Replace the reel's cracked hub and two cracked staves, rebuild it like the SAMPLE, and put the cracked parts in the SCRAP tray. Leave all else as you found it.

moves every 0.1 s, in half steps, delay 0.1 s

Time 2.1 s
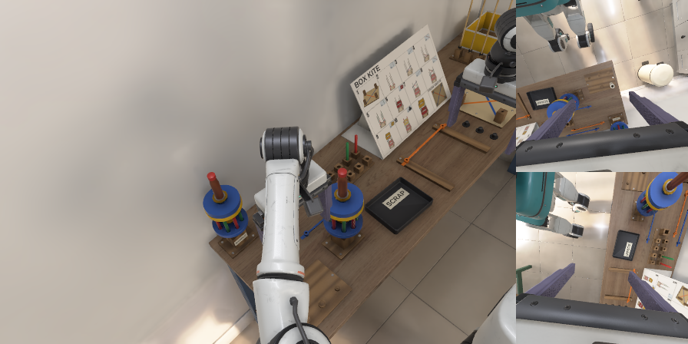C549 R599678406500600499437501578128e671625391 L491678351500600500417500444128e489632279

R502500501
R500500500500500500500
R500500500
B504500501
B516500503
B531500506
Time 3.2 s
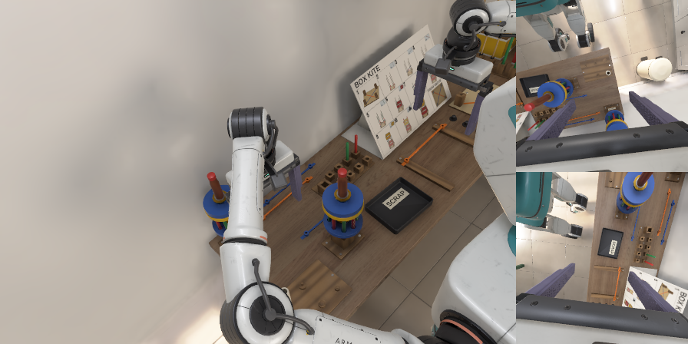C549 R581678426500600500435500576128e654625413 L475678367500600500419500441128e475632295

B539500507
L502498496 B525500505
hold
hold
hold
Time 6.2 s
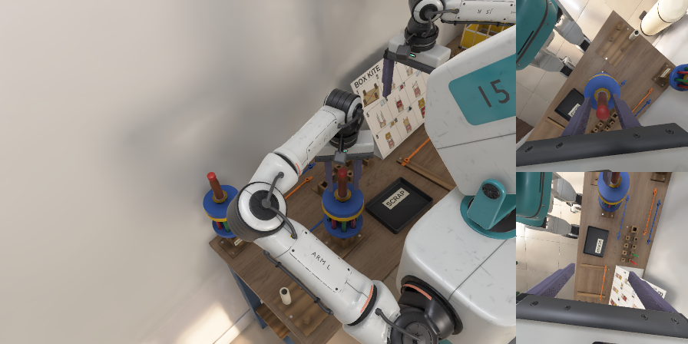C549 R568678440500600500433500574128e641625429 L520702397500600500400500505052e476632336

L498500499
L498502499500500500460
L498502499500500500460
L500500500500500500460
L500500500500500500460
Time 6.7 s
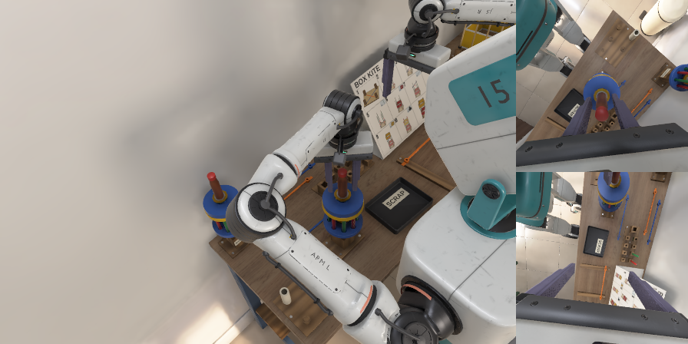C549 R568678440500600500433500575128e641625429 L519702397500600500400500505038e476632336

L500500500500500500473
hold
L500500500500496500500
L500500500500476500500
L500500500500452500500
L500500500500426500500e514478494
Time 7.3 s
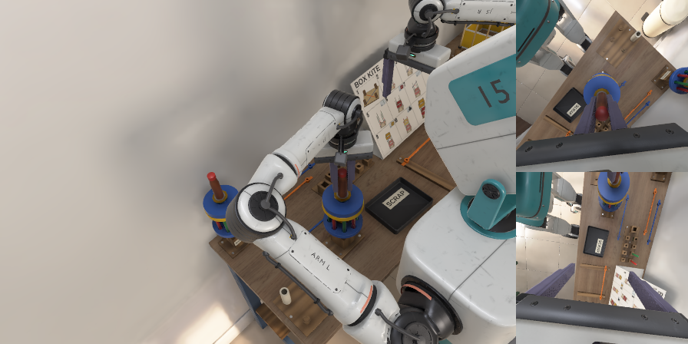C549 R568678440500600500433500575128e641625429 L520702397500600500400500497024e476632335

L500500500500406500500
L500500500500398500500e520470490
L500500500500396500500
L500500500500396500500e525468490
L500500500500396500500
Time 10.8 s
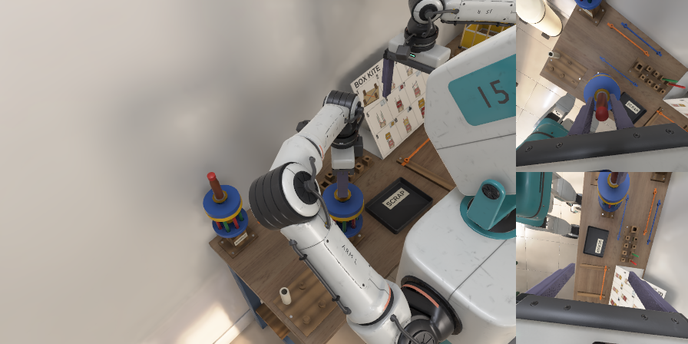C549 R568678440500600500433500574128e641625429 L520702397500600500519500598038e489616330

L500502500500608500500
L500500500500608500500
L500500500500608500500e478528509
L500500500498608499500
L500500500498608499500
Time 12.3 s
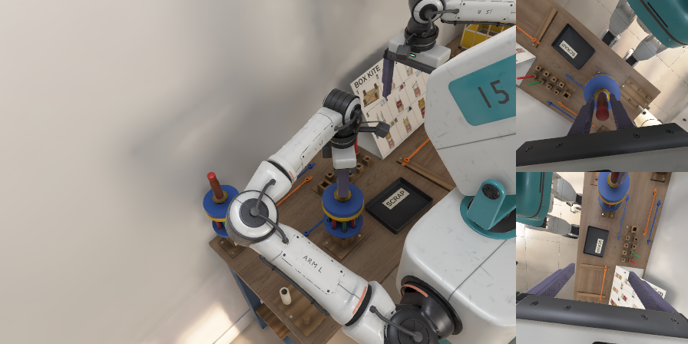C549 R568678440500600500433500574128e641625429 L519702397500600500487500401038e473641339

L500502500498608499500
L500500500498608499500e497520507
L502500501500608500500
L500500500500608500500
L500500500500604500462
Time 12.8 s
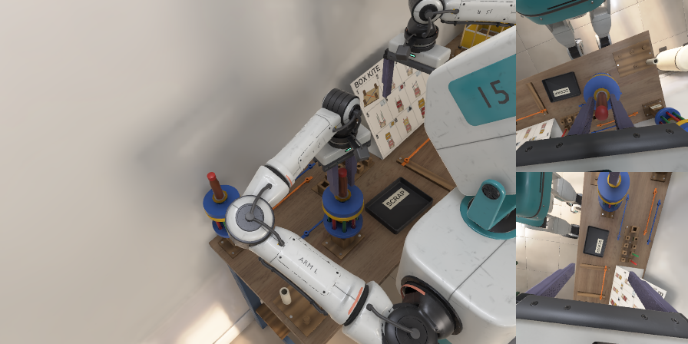C549 R568678440500600500433500575128e641625429 L519702397500600500409500459038e471647341

L500500500500582500500
L501500498500556500500e499504502
L500500500500530500500
hold
hold
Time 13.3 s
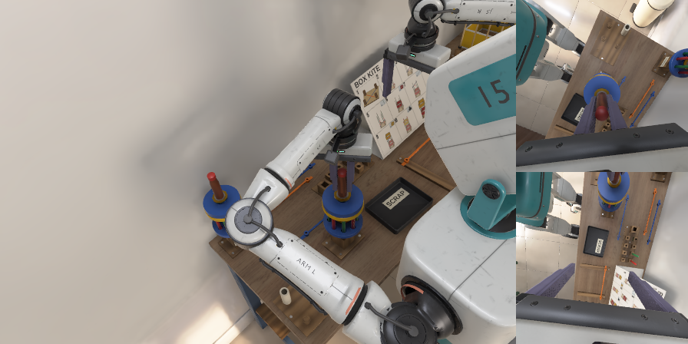C549 R568678440500600500433500574128e641625429 L519702397500600500403500524024e470651342

hold
hold
L500500500500476500500
L500500500500450500500
L500500500500424500500
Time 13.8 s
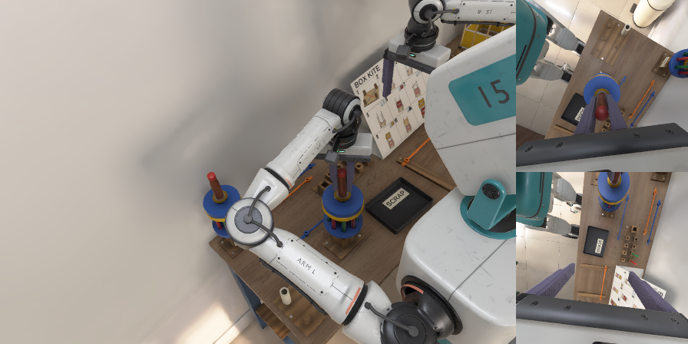C549 R568678440500600500433500575128e641625429 L520702397500600500401500512024e471650342

L500500500500404500500
L500500500500394500500e504474491
L500500500500392500500
L500500500500392500500
L500500500500392500500
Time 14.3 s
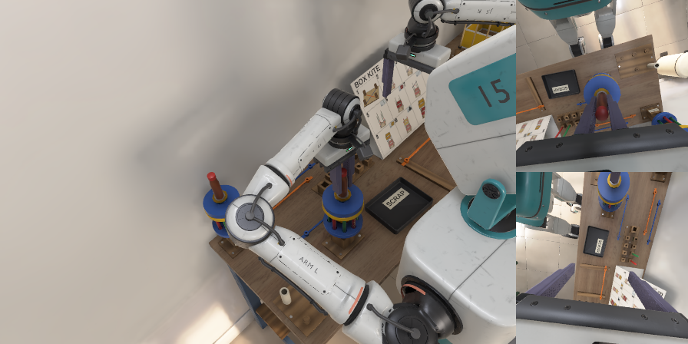C549 R568678440500600500433500575128e641625429 L520702397501600500431500428024e471644340

L500500500499392502500e509472491
L500500500499392502500
L500500500500392500500
L500500500500392500500
L500500500499392502500e514470489
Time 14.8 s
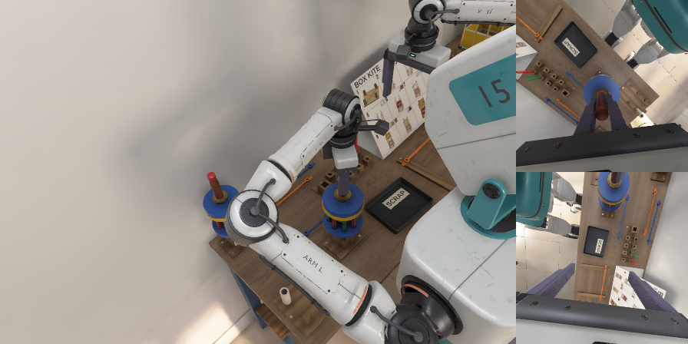C549 R568678440500600500433500575128e641625429 L519702397501600500525500403024e473638338

L500500500499392502500
L500500500500392500500
L498500499500392500500
L500500500499392502500e518466491
L500500500499392502500
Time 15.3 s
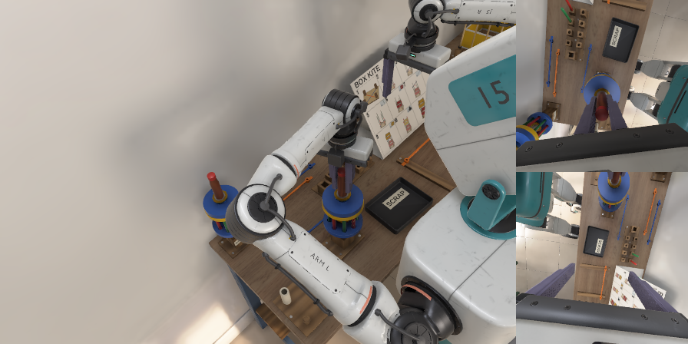C549 R568678440500600500433500574128e641625429 L519702397501600500592500461024e476632335

L500500500499392502500
L500500500500392500500e525468490
L500500500500392500500
L500500500500392500500
L500500500500392500500
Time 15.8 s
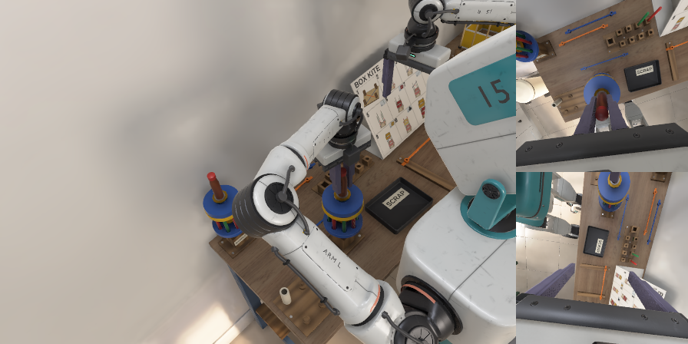C549 R568678440500600500433500575128e641625429 L520702397500600500575500566024e484621332

L500500500500392500500
L500500500500394500500e537466491
L500500500500394500500
L500500500500392500500
L500500500500398500514
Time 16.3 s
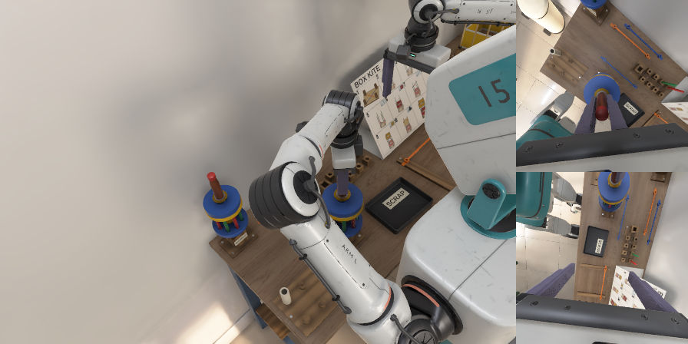C549 R568678440500600500433500574128e641625429 L520702397500600500483500599024e493613330

L500500500500438500500
L500500500500478500500
hold
hold
hold
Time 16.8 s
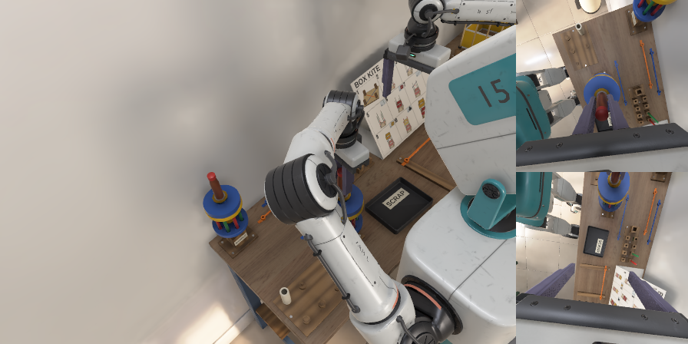C549 R568678440500600500433500574128e641625429 L519702397500600500447500585038e497611329

L500500500500508500500
L500500500500546500500
L500500500500588500500
L500500500500606500500
L500500500500608500500
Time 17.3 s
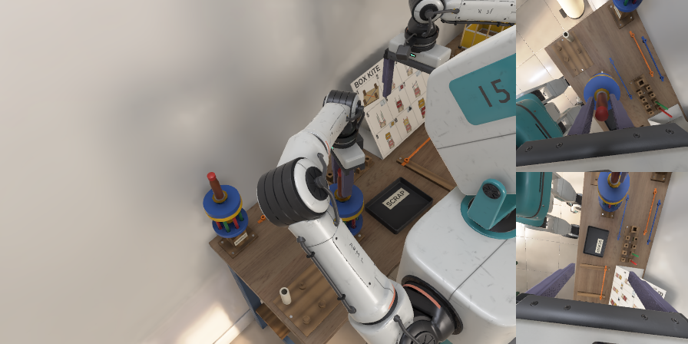C549 R568678440500600500433500575128e641625429 L520702397500600500479500598038e492614330

L500500500500608500500e470528508
L500500500500608500500
L500500500500608500500
L500500500500608500500
L500500500500608500500
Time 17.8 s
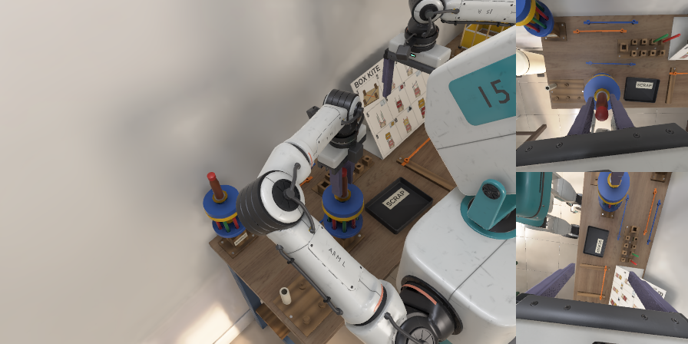C549 R568678440500600500433500575128e641625429 L520702397500600500579500561038e481624333

L500502500498608499500e480528510
L500502500498608499500
L500500500500608500500
L500500500501608498500
L500500500500608500500e487526509
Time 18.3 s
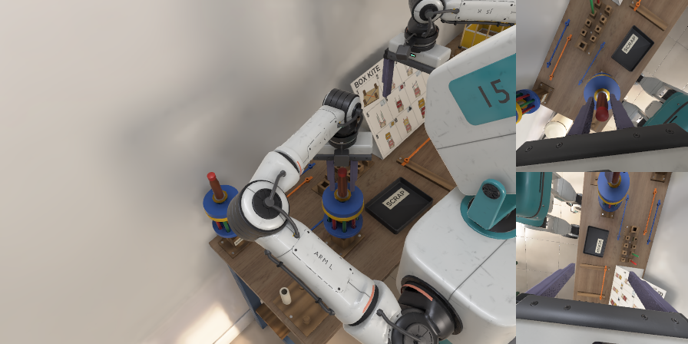C549 R568678440500600500433500574128e641625429 L519702397500600500597500474038e477631335

L500500500500608500500
L502500501500608500500
L500500500500608500500e490526511
L500500500498608499500
L500500500498608499500
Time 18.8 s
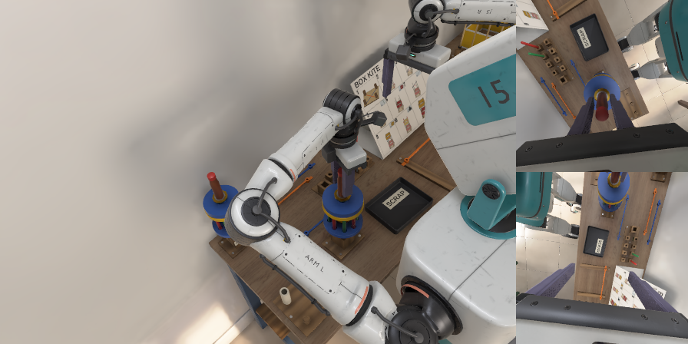C549 R568678440500600500433500574128e641625429 L519702397500600500518500402038e473640338

L500502500500610500500e494522508
L500500500500610500500
L500500500500608500500
L500500500500608500500
L500500500500608500500e497518507
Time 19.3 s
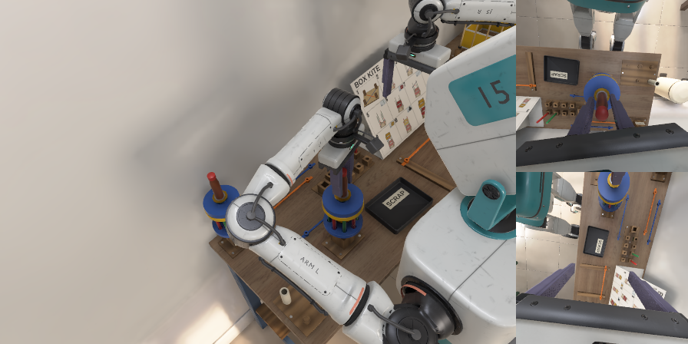C549 R568678440500600500433500574128e641625429 L519702397500600500433500426038e471645340

L502500501500608500500
L500500500500604500462
L500502500500582500500
L500500500500556500500
L500500500500530500500
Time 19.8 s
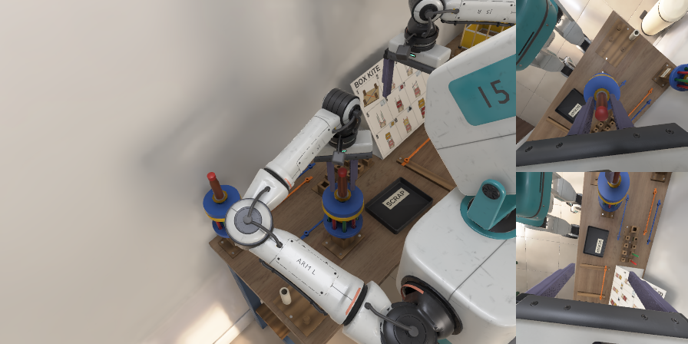C549 R568678440500600500433500574128e641625429 L519702397501600500401501511038e470651342

hold
hold
hold
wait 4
L501502498
hold
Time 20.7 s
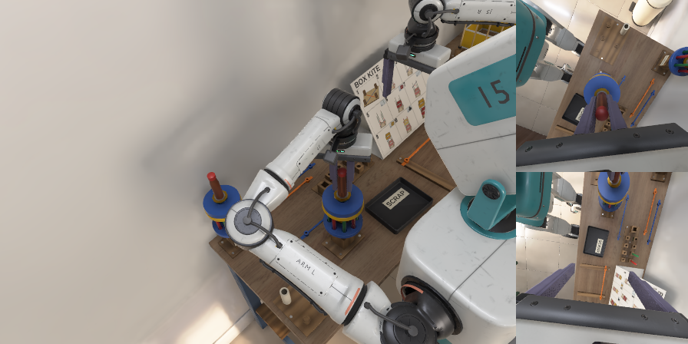C549 R568678440500600500433500575128e641625429 L519702397501600500403500524024e470652343

hold
L500502500
hold
L500502500500490500500
L500502500500468500500e502488496
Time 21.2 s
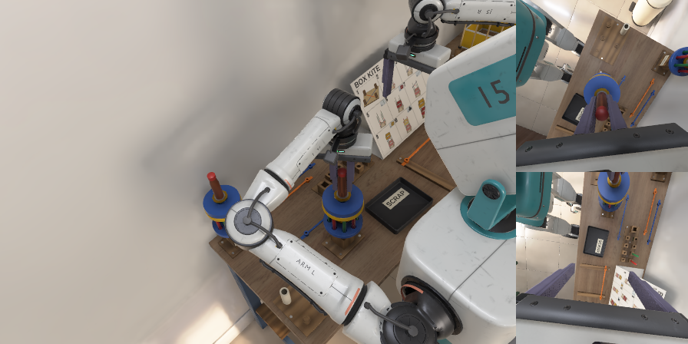C549 R568678440500600500433500575128e641625429 L520702397500600500403500523024e470652343

L500502500500440500500
L500502500500414500500
L500502500500398500500
L500502500500392500500e504476491
L500502500500392500500
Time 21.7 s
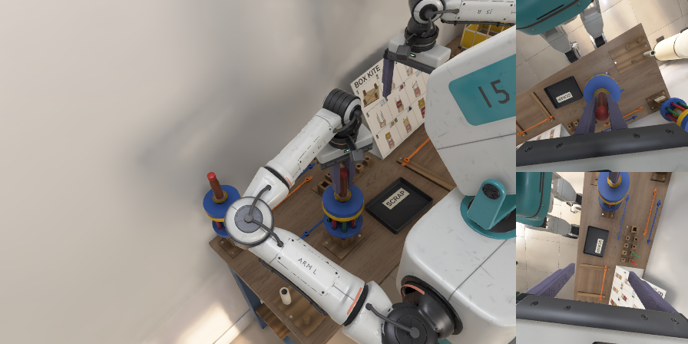C549 R568678440500600500433500574128e641625429 L520702397500600500411500454024e471648341

L500502500500392500500
L500502500500392500500
L500502500500392500500e509472491
L500502500500392500500
L500502500500392500500
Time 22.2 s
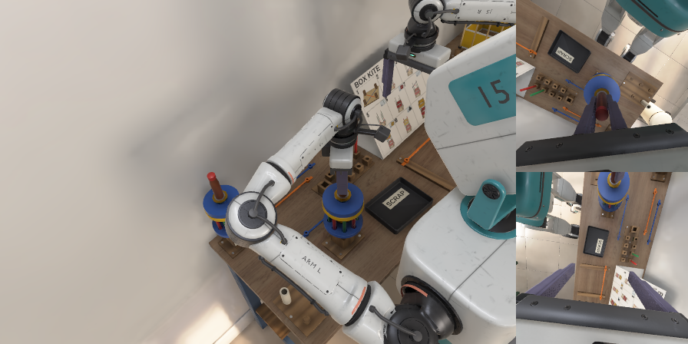C549 R568678440500600500433500575128e641625429 L520702397500600500503500400024e473640338

L500502500500392500500
L500502500500392500500e513470491
L500502500500392500500
L500502500500392500500
L500502500500392500500
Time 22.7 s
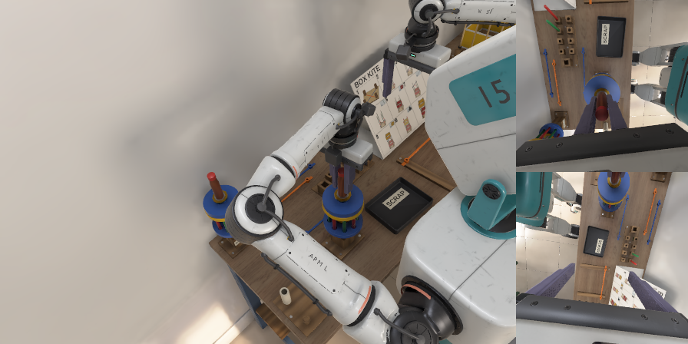C549 R568678440500600500433500575128e641625429 L520702397500600500581500442024e475634336

L500502500500392500500e520468490
L500502500500392500500
L500502500500392500500
L500502500500392500500
L500502500500392500500e527466491
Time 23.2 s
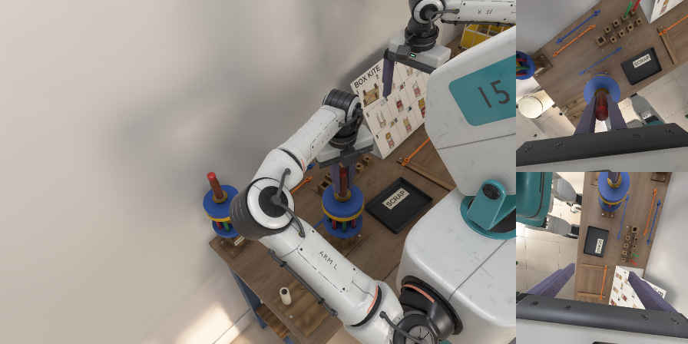C549 R568678440500600500433500575128e641625429 L520702397500600500592500539024e480626333

L500502500500392500500
L500502500499394502500
L500502500499394502500
L500502500500392500500
L500502500500392500500e542468491
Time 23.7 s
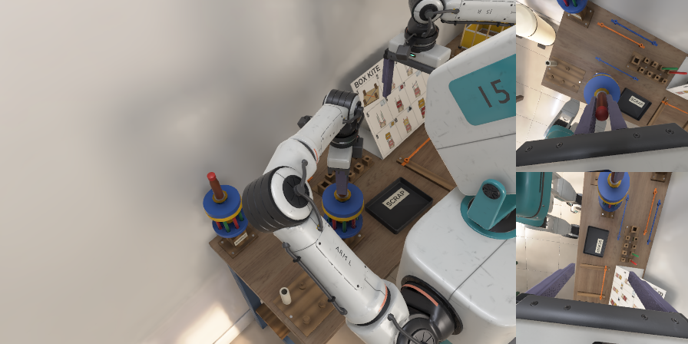C549 R568678440500600500433500575128e641625429 L520702397500600500516500599024e487618331

L500502500499392502500
L500502500499412502515
L500502500500456500500
hold
L498500499500500500500
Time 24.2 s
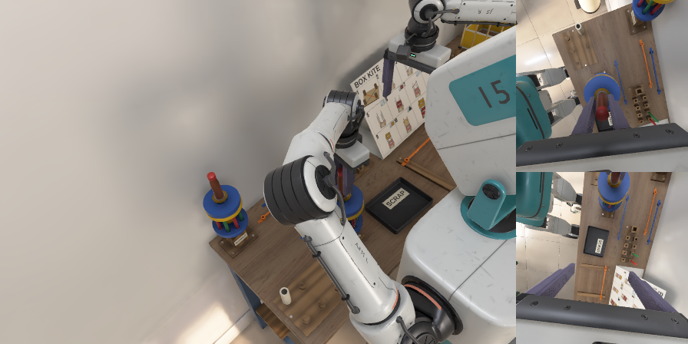C549 R568678440500600500433500574128e641625429 L520702397501600500447500585039e496611329

hold
hold
L501500503500522500500
L501500503500564500500
L500500500500596500500
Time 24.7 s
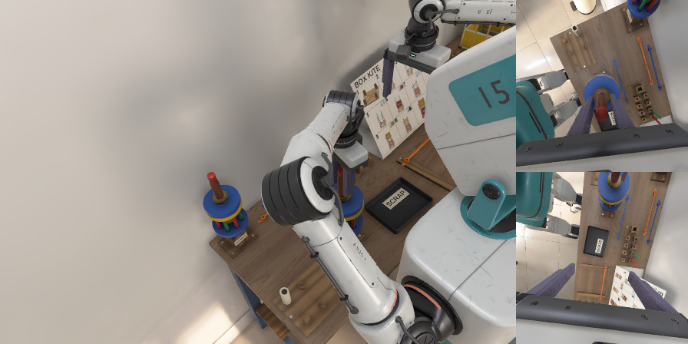C549 R568678440500600500433500574128e641625429 L520702397500600500459500591039e495612329

L498500499500606500500
L500502500500608500500
L500500500500608500500
L500500500500608500500e473526509
L500500500500608500500
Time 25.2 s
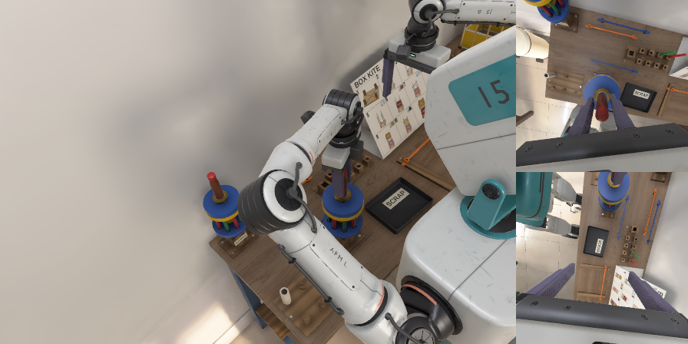C549 R568678440500600500433500574128e641625429 L520702397500600500555500584039e485620332

L500500500500608500500
L500502500500608500500
L500502500500608500500
L500500500500608500500e483526507
L500500500500608500500
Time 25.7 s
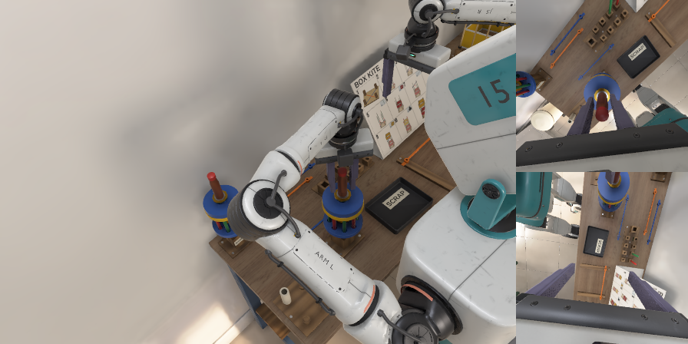C549 R568678440500600500433500575128e641625429 L519702397500600500600500497039e478629334

L501500498498608499500
L500500500498608499500
L499500502500608500500e489524508
L502500501500608500500
L501500498500610500500
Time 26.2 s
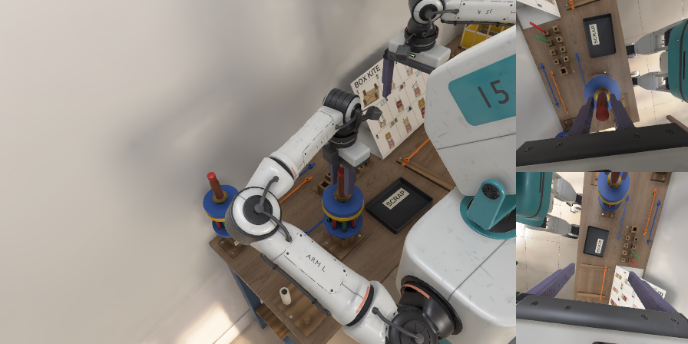C549 R568678440500600500433500575128e641625429 L520702397500600500540500408039e474638338

L500500500500610500500
L500502500498608499500e493522510
L500502500498608499500
L500500500500608500500
L500500500500608500500
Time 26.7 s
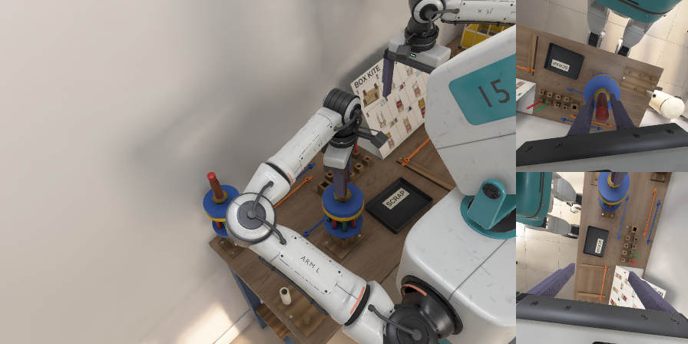C549 R568678440500600500433500574128e641625429 L520702397500600500451500413039e472643340

L500500500500608500500e497518507
L500500500500608500500
L500500500500608500500
L500500500500598500462
L500500500500572500500
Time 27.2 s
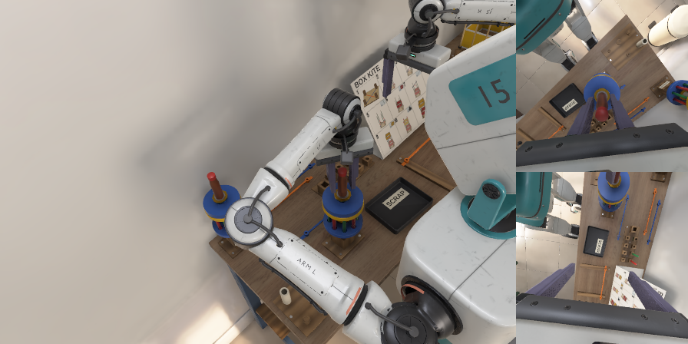C549 R568678440500600500433500575128e641625429 L519702397500600500400500504039e470651342

L500500500500544500500
L500500500500520500500
hold
hold
hold
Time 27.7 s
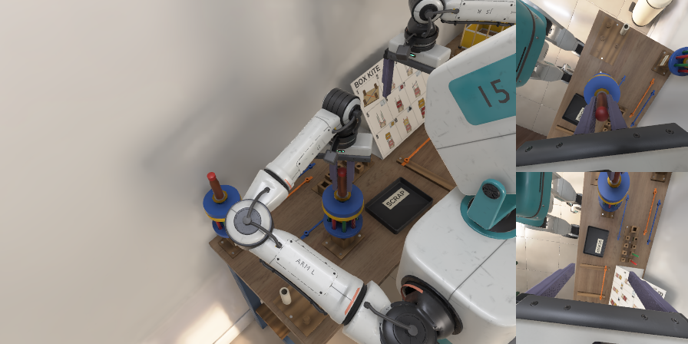C549 R568678440500600500433500575128e641625429 L519702397500600500403500524024e470652343

hold
L500500500500476500500e502488496
L500500500500450500500
L500500500500424500500
L500500500500404500500
L500500500500394500500
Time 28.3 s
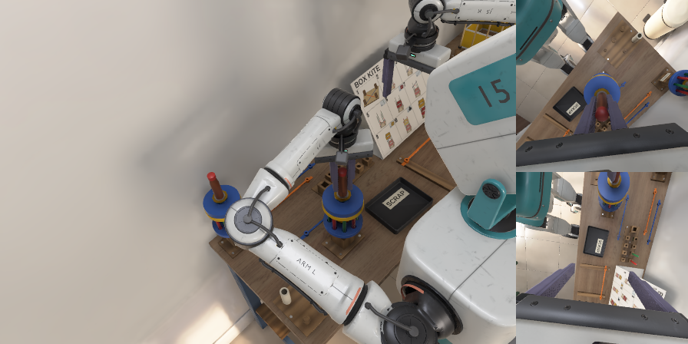C549 R568678440500600500433500575128e641625429 L520702397500600500402500480024e471649342

L500500500500392500500e506474492
L500500500500392500500
L500500500500392500500
L500500500500392500500e509474491
L500500500500392500500
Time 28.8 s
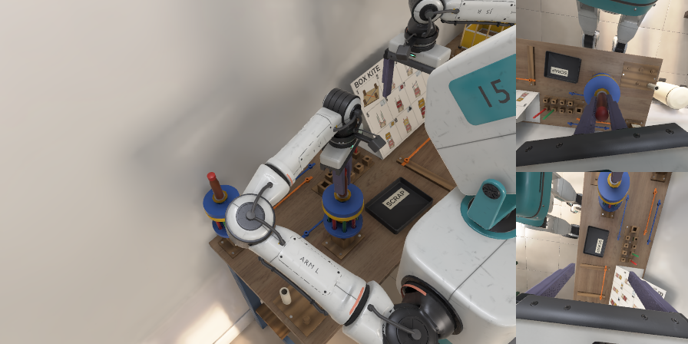C549 R568678440500600500433500575128e641625429 L520702397500600500456500410024e472644340

L500500500500392500500
L500500500500392500500
L500500500500392500500e511470490
L500500500500392500500
L500500500500392500500
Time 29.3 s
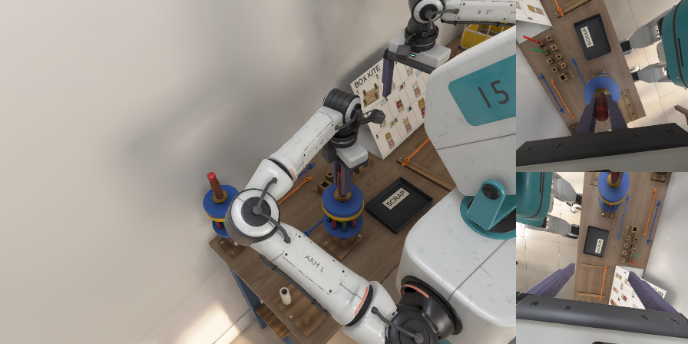C549 R568678440500600500433500574128e641625429 L520701397500600500553500415024e474637337

L500500500500392500500
L500500500500392500500e518470491
L500500500500392500500
L500500500500392500500
L500500500500392500500e522468491
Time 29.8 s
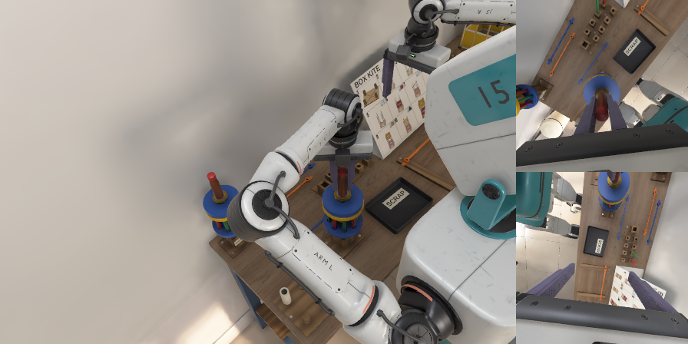C549 R568678440500600500433500575128e641625429 L520701397500600500600500501024e478629334

L500500500500392500500
L500500500500392500500
L500500500500392500500
L500500500500392500500e533466491
L500500500500392500500
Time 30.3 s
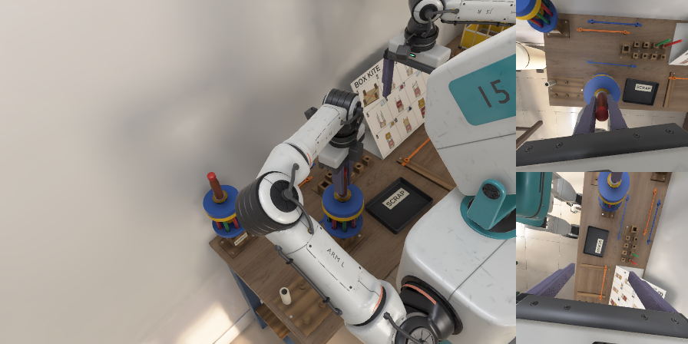C549 R568678440500600500433500575128e641625429 L520701397500600500551500586024e484621332

L500500500500394500500
L500500500500394500500
L500500500500400500514
L500500500500436500500
hold
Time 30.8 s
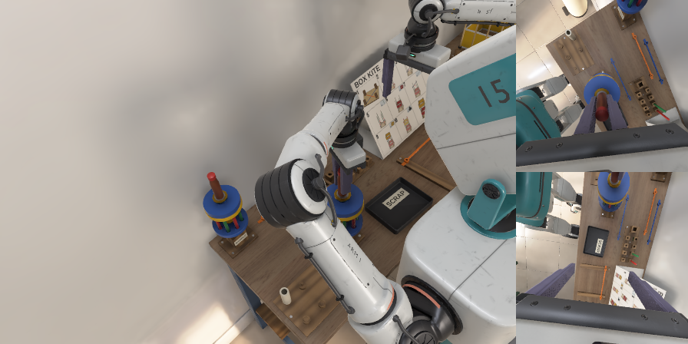C549 R568678440500600500433500575128e641625429 L520701397500600500451500587024e495612329

hold
hold
hold
L500500500500508500500
L500500500500546500500
